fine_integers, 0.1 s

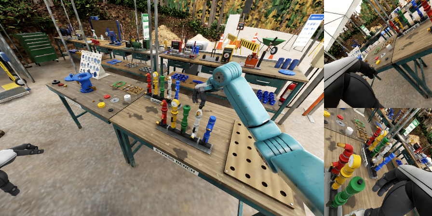R 598 -263 265, 0 0 -100, 100 8 0, 38, tips 15 20 125, 24 73 126, 6 74 126. L 373 389 229, 26 -2 -97, -96 10 -26, 96, tips 15 12 123, 21 -106 124, 4 -106 125. Base. Head -8 38. Camera 135 -12 619, 78 -11 -61, -14 -99 0
59799,-26257,26485,-21259,-23072,-4,3776,1460,2044,12465,2358,7290,12576,623,7350,12564,37311,38943,22904,-19765,21907,-2840,9600,1519,1202,12309,2117,-10567,12423,410,-10621,12529,0,0,0,-1394,6607

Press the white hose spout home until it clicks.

59993,-26288,25189,-21286,-23097,0,3822,1468,2054,12466,2354,7289,12574,619,7358,12560,37298,38932,22917,-19762,21910,-2847,9600,1519,1202,12309,2117,-10567,12423,410,-10621,12529,2,1,-1,-1379,6605
